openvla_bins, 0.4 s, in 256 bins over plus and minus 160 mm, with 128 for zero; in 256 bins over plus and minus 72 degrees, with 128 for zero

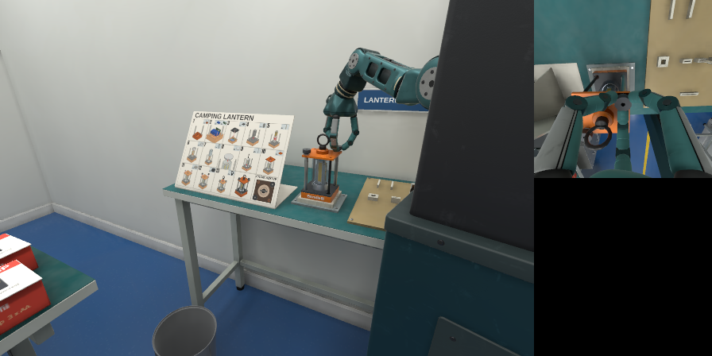R 219 -99 816, 2 94 35, 50 29 -82, 20, tips 0 -18 152, 16 9 151, -16 9 151. Base. Camera 370, -2 -94 -35

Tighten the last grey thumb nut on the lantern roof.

128 127 128 128 128 128 38 128 117 133 141 136 135 114 136 135 128 128 128
